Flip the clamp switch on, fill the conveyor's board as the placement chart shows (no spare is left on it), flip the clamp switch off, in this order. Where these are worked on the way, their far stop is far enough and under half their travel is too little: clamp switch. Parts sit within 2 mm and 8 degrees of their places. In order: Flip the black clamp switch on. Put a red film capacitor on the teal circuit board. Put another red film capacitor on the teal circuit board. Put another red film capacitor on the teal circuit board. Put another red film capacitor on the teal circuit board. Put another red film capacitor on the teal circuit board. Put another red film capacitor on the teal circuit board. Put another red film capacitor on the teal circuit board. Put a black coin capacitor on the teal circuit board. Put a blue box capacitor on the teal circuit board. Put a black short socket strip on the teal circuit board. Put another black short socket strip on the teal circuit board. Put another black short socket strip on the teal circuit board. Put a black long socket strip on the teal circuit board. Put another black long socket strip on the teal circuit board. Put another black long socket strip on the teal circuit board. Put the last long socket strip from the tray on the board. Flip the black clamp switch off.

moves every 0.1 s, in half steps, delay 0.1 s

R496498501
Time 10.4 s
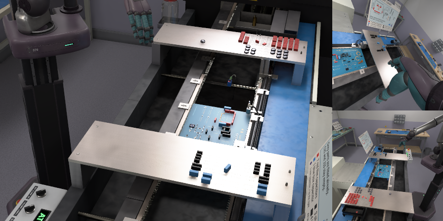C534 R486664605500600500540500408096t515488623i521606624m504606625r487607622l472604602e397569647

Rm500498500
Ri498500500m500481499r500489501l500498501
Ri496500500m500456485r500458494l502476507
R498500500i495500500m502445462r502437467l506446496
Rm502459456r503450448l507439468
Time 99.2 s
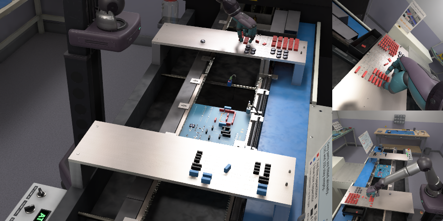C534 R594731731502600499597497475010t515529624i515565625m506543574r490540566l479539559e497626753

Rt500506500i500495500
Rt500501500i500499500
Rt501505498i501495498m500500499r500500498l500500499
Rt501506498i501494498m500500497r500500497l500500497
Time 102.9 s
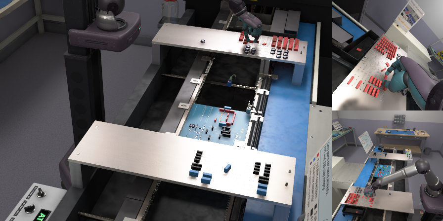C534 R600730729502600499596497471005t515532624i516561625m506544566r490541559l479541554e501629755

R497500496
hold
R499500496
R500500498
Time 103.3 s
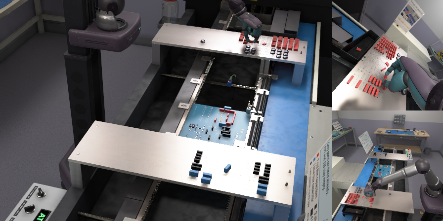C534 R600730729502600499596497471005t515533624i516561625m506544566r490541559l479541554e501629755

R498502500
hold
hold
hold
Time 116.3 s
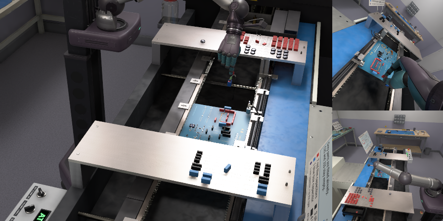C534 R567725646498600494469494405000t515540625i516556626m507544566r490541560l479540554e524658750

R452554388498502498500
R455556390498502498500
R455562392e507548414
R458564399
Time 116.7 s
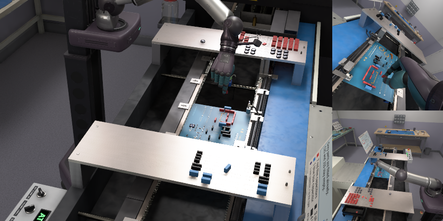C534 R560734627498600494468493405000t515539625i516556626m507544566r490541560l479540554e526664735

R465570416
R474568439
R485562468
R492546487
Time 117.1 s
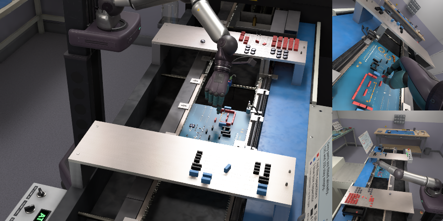C534 R555746612498600493468493405000t515540625i516556626m507544566r490541560l479540554e527672722

R496526499
hold
hold
R498500502
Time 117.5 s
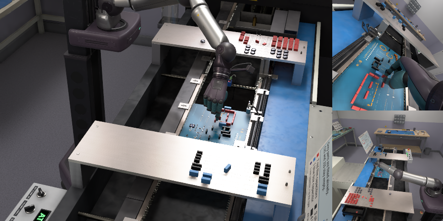C534 R554751612498600493468493406000t515540625i516556626m507544566r490541560l479540554e527676720

hold
hold
hold
R498498502
hold
R500498502
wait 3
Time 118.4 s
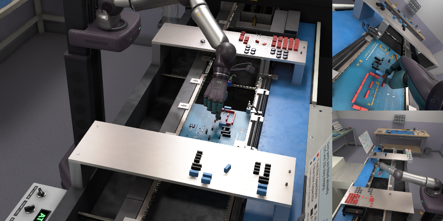C534 R554751612498600493468493405000t515540625i516556626m507544566r490541560l479540554e527676721

R498502502498500500500
R501506504496498501500
R501512506
R501514504
R498512502
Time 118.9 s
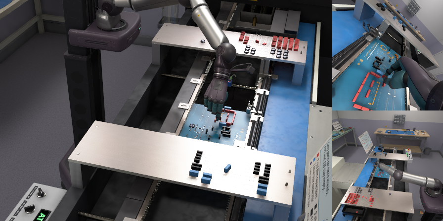C534 R555752612498600492469491405000t515540625i516556626m507544566r490541560l479540554e528677722

R498510500
R500508500
R500506500
R498504500
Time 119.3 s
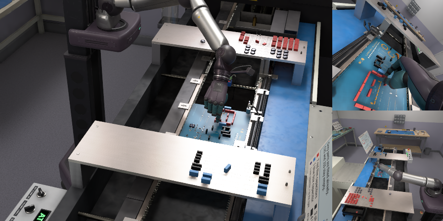C534 R555754613498600491469491405000t515540625i516556626m507544566r490541560l479540554e528678722

hold
R496502501
hold
R496500499
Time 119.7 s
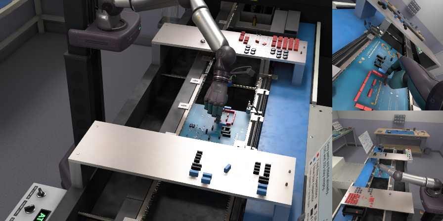C534 R555755612498600491469491405000t515540625i516556626m507544566r490541560l479540554e528678721

hold
R498498498
R500498500
R502500502
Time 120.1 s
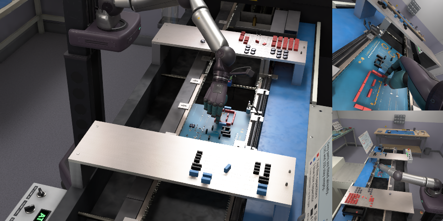C534 R554755612498600491469491405000t515540625i516556626m507544566r490541560l479540554e528678721

hold
R499500504
hold
R496498503
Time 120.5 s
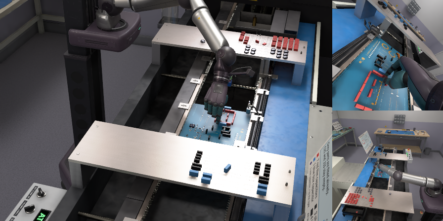C534 R555755612498600491469491405000t515540625i516556626m507544566r490541560l479540554e528679721

R496498501
R496498499
hold
R498500498
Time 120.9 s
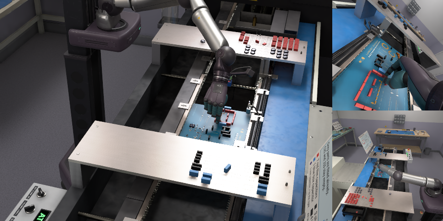C534 R555755613498600491469491405000t515540625i516556626m507544566r490541560l479540554e528678722

R500502500
hold
hold
hold
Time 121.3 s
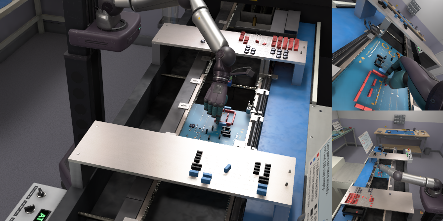C534 R555756612498600491469491405000t515540625i516556626m507544566r490541560l479540554e528679721

R498500500t501505498i501495498r500501499
Rt500502499i500498499r500500499
Rt500499500i500501500r500499500
Rt500497500i500503500r500499501
R498494500t500495500i499505500
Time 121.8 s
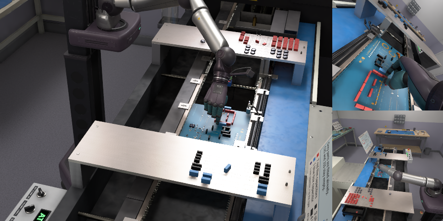C534 R555756612498600491469491405000t515539625i516557626m507544566r491541559l479540554e528679721

R498486502t500492500i499507499m500500502r500500502l500500502
R498466502t500491500i499504500m500501504r500499503l500500503
R499448508t500496500i500501500
R506432525500496500500t501500500m499501503r500500502
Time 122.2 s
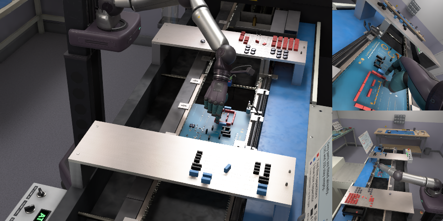C534 R555753613498600491469491405008t515531624i515563626m507544569r491540562l478540556e528677722

R513428547500490500500t500502500r500500502l500500502
R517438556500476500500m500500502
R514454552500464500500m500500502r500500502
R513466547502456500500l501499501
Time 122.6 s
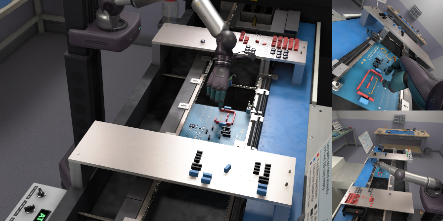C534 R557742620499600491477491403006t515532624i515562626m506545572r491540564l478540558e527668728

R513470545502452500500m500499501
R513470545502452500500m500499501
R511470545500452500500
R511470545500452500500m500500501
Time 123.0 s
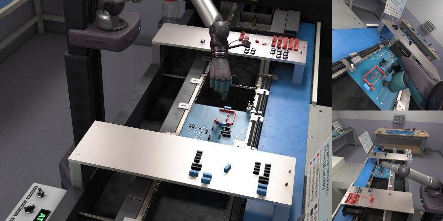C534 R560736628501600492505492400006t515532624i516562626m506544573r491540566l479539559e522654733

R513470545500452500500m500500501
R513472545502452500500
R513472545502452502500
R513470543502452500500
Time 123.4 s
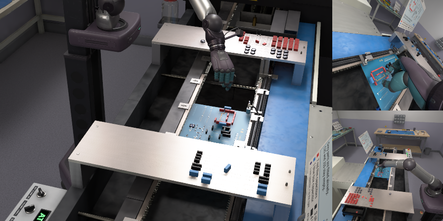C534 R562732636503600493534492406006t515532624i516562626m506544574r491540566l479539559e512640732

R513470545500450500500
R513472545500450500500
R513472547502450500500
R513474547502452500500
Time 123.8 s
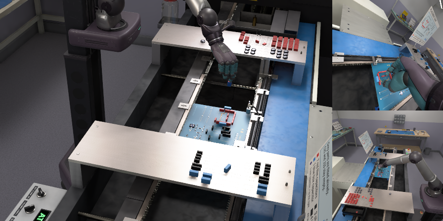C534 R565727643504600494560493420006t515532624i516562626m506544574r491540566l479539559e499629725

R513476547502452500500
R516480548502452500500
R516482548502452500500
R516482550500452500500e449494455
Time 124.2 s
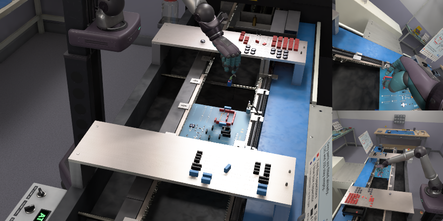C534 R568723652505600496580494441006t515532624i516562626m506544574r491540566l479539559e487624716

R514486550500452500500e455498456
R516488552502450500500e461504457
R516492550502450500500e467508455
R516494550502450500500e473512456
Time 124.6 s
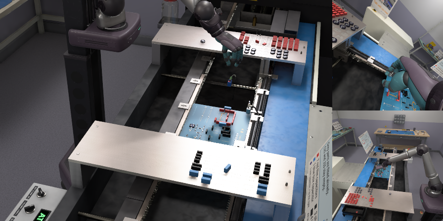C534 R571721661505600498594494467006t515532624i516562626m506544574r491540566l479539559e479623709

R516496552500452500500e479514459
R516498552500452500500
R516498552500452502500
R516498552502452502500
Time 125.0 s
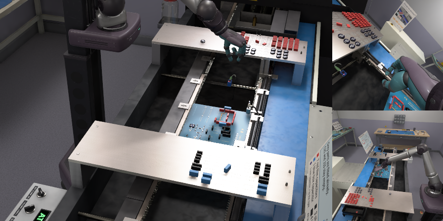C534 R574721670506600499600494495006t515532624i516562626m506544574r491540566l479539559e475625702

R516498552502452502500
R514500552500452500500
R516500552500452500500
R516500552500452500500
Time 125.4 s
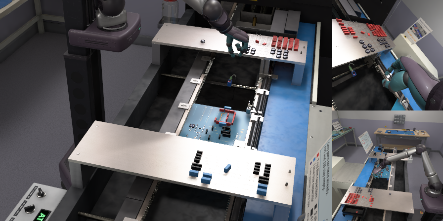C534 R577721679504600501597495524006t515532624i516562626m506544574r491540566l479539559e475629696

R516498552500452500500
R516498552500450500500
R516498552500450500500
R516500552500452502500
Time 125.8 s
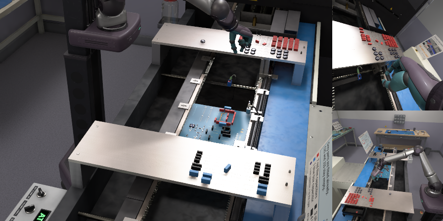C534 R580721688504600502585496552006t515532624i516562626m506544574r491540566l479539559e478633692

R516498552500452502500
R516498554500452502500
R516500554500452500500
R516500554500452500500
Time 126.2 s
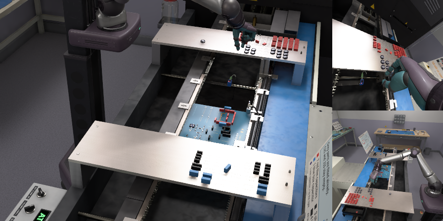C534 R583721697502600502567497574006t515532624i516562626m506544574r491540566l479539559e484638691

R516500552500452500500
R516498552500452500500
R516498554498454500500
R521498570498462500500
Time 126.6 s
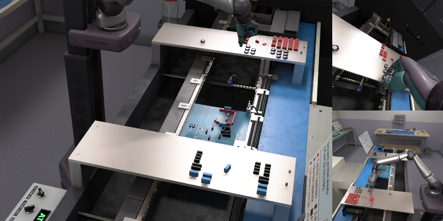C534 R587721707502600503540497592006t515532624i516562626m506544574r491540566l479539559e494646691

R525500585500472500500
R531502596500484500500
R531508594
R523516573
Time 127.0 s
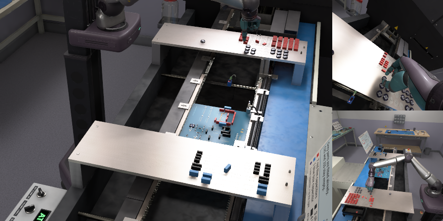C534 R591721720501600502528497596006t515532624i516562626m506544574r491540566l479539559e500648695

R513522545
R503518520
R499510506
hold
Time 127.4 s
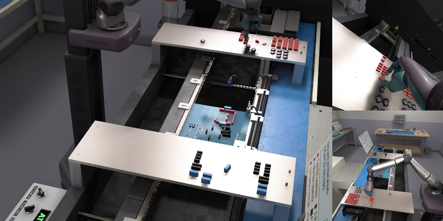C534 R594725728501600502528498596006t515532624i516562626m506544574r491540566l479539559e504649699

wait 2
R498498500i500499500
Rt501506498i501493498m500500499
Rt500503500i500497500m500499500
Rt501507498i501493498m500500499
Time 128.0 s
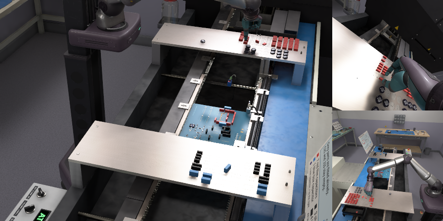C534 R594725728501600502528497596001t515535624i516558625m506544574r491540566l479539559e504649699

Rt501512496i502488495m500500497r499500497l500500498
Rt500498501i500502501m500500501r499500501l500500501
R498500500m500500501l500500501
R498508498i499506502m500500502r500500502
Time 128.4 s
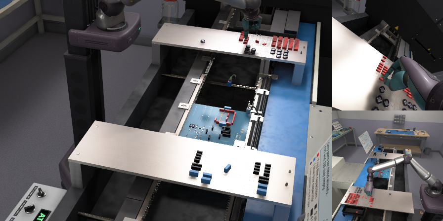C534 R594725728501600502528497596000t516538623i517555624m506543573r490540565l479539559e504649699

R496518499500502500500
R496524499
R496524499
R498520500
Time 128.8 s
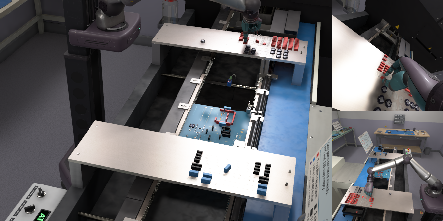C534 R593728728501600502528497596001t515534625i516558625m506544574r490540566l479539560e504650698

R498516500
hold
hold
hold
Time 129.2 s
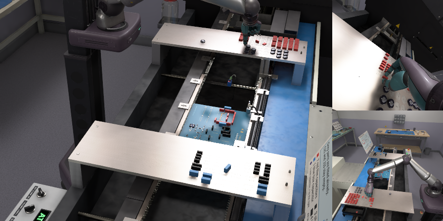C534 R593731728501600502528497596001t515534625i516558625m506544574r490540566l479539560e505651698

hold
hold
Rt499506500i500496500
Rt500506500
Rt500506500i501495500
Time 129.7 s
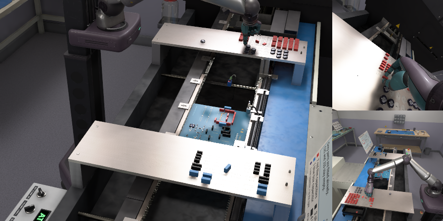C534 R593731728501600502528498596000t515537625i516557625m506544574r490540566l479539560e505651698

Rt500502499i500499499
Rt501506498i501494498m500500498r500501498l500500498
Rm500500497r500500497l500500497
R498496500t501507498m500500497r500500497
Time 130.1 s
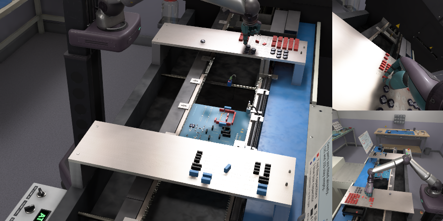C534 R593731728501600502528498596000t515538625i516556625m506544573r490540565l479539559e505651698

R498492500m500500497r500500497l501500497
R498478498m500500497r500500497
R498460498m500500497l501501498
R491450481500504500500
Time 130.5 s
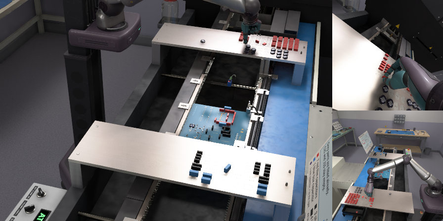C534 R593729728501600502528497596000t515539625i516555625m506544569r490540561l479539555e505651698

R478452451500506500500m500500497r500501499l500501499
R468464422500516500500
R463478406502528500500
R461490405502538500500r500501499l500500499
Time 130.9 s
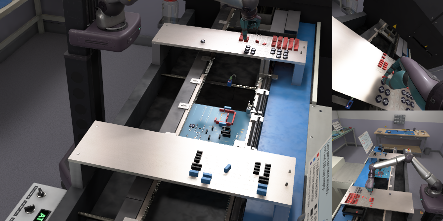C534 R590721719501600502534497594000t515539625i516555625m507544566r490541560l479540554e500647697

R463496405502544500500
R461498407500546500500
R463498406500546500500
R461498407500546498500
